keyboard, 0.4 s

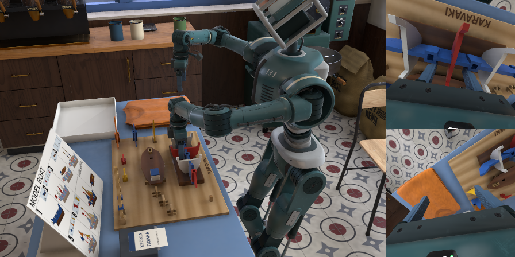R -59 694 1607, -1 100 -1, -11 -1 -99, 110. L -64 866 1310, 0 100 0, 20 0 -98, 60. Base. Camera 1809, -1 50 87, 100 1 0

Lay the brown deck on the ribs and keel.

L> r10
